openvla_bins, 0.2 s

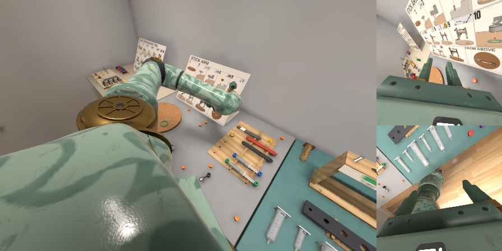R 324 271 22, 0 70 72, 41 65 -64, 110. L 96 -149 647, -24 -33 91, 50 76 41, 34. Base. Head 66 46. Camera 535, 0 -70 -72

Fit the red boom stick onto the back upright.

128 128 128 128 128 128 255 161 148 127 109 138 80 78 128 128 128 128 128
